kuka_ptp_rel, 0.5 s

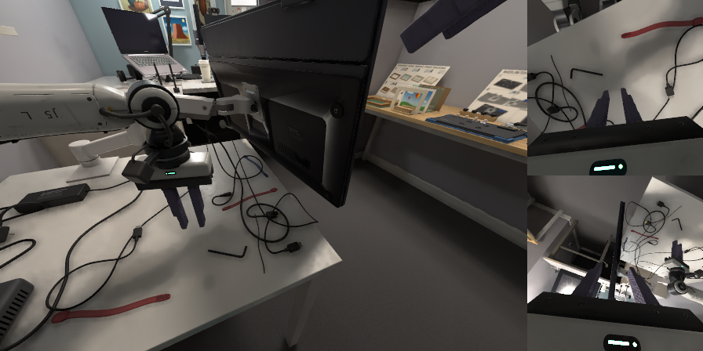R joints 22 134 34 111 134 -71 16, 372 -239 409, 74 15 -65, -35 92 -19, 62. L joints 115 28 -105 96 -69 86 -116, 453 106 64, 0 0 -100, 1 100 0, 28. Torso joints 131. Base. Head -9 35. Camera 157 -14 387, 81 -13 -58, -16 -99 0

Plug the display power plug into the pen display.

R: PTP_REL {A1 -0.23, A2 -0.13, A3 0.03, A4 -0.04, A5 -0.01, A6 0.15, A7 -0.22}
L: PTP_REL {A1 -0.03, A2 0.05, A3 0.00, A4 -0.05, A5 -0.02, A6 0.05, A7 -0.09}
SET_base({forward 8.6, left -0.3, turn_left -2.13})
